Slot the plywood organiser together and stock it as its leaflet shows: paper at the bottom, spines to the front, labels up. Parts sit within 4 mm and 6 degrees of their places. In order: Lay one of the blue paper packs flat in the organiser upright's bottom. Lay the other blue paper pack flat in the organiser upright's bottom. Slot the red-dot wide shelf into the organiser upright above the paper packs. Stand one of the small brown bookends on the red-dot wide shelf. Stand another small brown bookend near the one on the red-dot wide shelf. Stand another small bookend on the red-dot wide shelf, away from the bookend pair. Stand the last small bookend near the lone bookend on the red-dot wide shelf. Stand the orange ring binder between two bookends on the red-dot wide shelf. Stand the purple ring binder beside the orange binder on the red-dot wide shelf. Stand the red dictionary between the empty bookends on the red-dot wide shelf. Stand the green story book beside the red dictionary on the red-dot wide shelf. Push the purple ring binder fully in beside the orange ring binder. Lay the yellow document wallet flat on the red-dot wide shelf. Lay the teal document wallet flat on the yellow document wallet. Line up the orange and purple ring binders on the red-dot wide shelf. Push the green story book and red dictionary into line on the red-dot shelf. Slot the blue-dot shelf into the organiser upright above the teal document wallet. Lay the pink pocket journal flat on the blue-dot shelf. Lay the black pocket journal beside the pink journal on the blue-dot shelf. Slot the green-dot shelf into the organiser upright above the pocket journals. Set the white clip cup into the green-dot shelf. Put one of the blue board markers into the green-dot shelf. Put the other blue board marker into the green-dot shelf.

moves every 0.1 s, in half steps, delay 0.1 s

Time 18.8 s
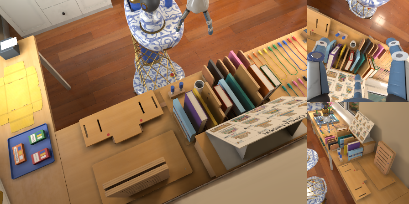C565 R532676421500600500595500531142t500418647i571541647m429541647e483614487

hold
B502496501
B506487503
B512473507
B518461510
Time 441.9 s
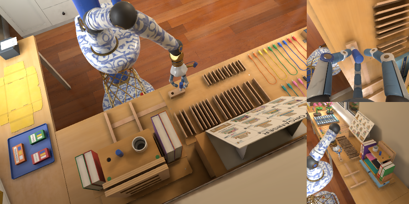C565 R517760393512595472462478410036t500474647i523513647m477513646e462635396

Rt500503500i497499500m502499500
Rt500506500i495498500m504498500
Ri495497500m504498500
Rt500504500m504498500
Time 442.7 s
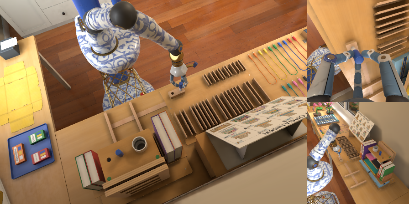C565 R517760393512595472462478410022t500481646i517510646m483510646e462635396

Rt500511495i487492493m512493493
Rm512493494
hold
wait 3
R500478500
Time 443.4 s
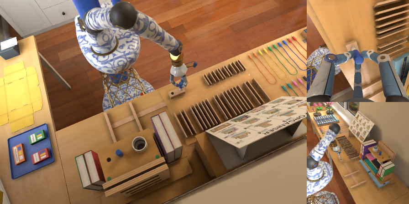C565 R517760393512595472462478410018t500483646i515509645m485509645e462635396

R500456500
R500442500
R500438500
R500440500
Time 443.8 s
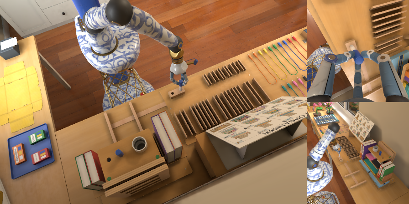C565 R517752393512595472462478410018t500483646i515509645m485509645e458630397

R500450500
R500472500
hold
hold
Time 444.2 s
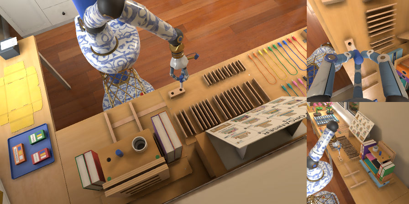C565 R517742393512595472462478410018t500483646i515509645m485509645e453624399

hold
hold
R484486480
R469472461
R453460441500502500500
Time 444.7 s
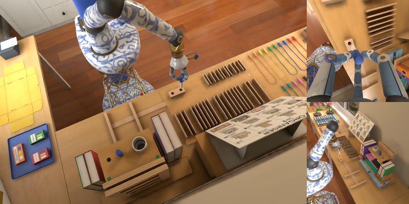C565 R516741392512595472462478410018t500483646i515509645m485509645e451623399

R446454432500504500500
R442450426
R441448425500502500500
R441446425
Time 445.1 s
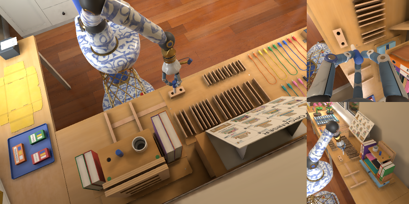C565 R505732378512595472460479411018t500483646i515509645m485509645e438617398

R442446428500504500500
R442444428
R442444428
R442442428501502503500
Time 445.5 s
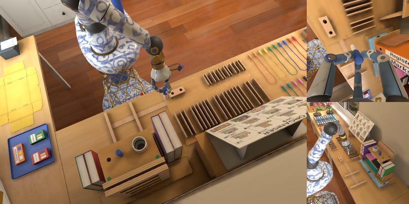C565 R493720363512595472459479411018t500483646i515509645m485509645e423612400

R443444428502504501500
R443442428
R443442428500502500500
R443440430499502502500i489494495
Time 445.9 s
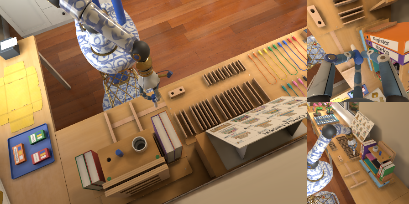C565 R481708348511596474457481412018t500483646i515509645m485509645e411610401

R443442430500504500500
R443442430500504500500
R442442428500504500500
R444440426500504500500
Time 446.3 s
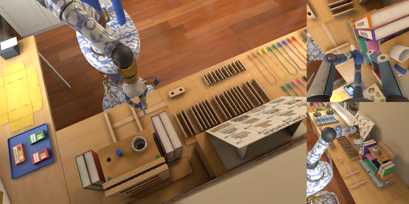C565 R469696333511596474455481413018t500483646i514509645m485509645e403611401

R444442426500504500500
R444444426502504501500e490518476
R445446425502504501500
R448448422500504500500
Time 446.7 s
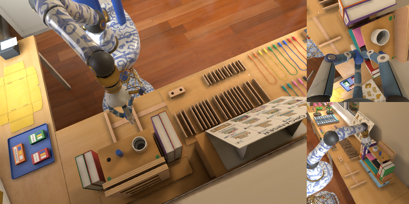C565 R457684318511596475453483413018t500483646i514509645m484509645e399614396

R450454418500506500500
R452462413
R456474408
R461496407500502500500
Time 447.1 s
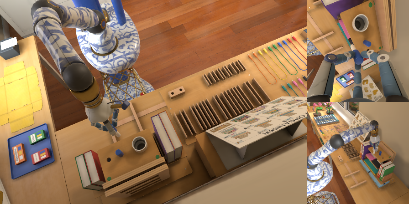C565 R446674300511596476450484415018t500483646i514509645m484509645e400622386

R468514412
R479524431497502501500
R488526451
R493516475
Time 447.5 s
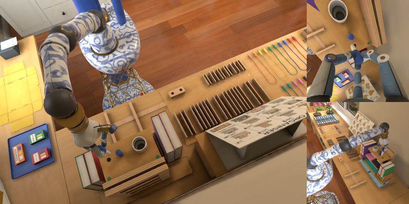C565 R439675283511597477450485415018t500483646i514509645m484509645e409637373

hold
hold
hold
hold
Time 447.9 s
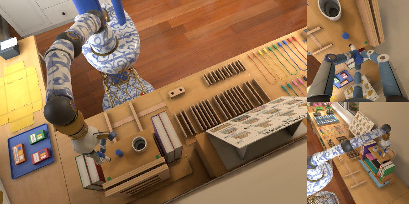C565 R438677280510596475450484415018t500483646i514509645m484509645e411641371

hold
R500504500i490493495m512494494
R499508502
R499510502
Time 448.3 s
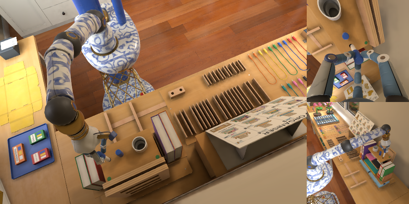C565 R438678280510596475450483415018t500483646i515509645m485509645e411641371

R498510504
R498510504
R499510502
R497510501
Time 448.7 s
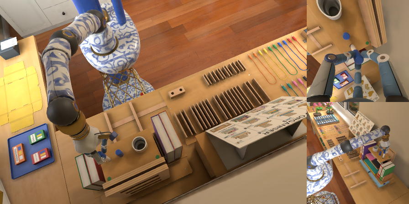C565 R438680281510596475450483415018t500483646i515509646m485509645e408639372

R499512502
R499510502
R499510502
R500510500
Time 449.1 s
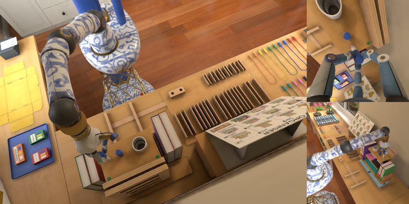C565 R438682281510596475450483415018t500483646i515508646m485509645e406639372

R500512500
R500512500
R500512500
R500512500
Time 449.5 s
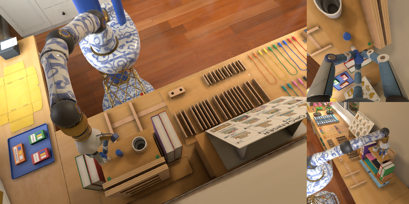C565 R438685281510596475450483415018t500483646i515508646m485509645e405639372

R500510500
R500510500
R500510500
R500512500
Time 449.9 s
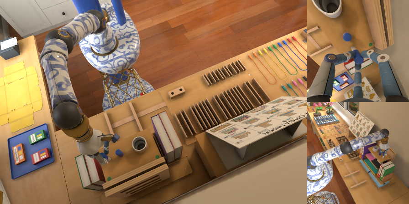C565 R438687281510596475450483415018t500483646i515508646m485509645e404639372

R500510500
R500510500
R500512500
R500512500
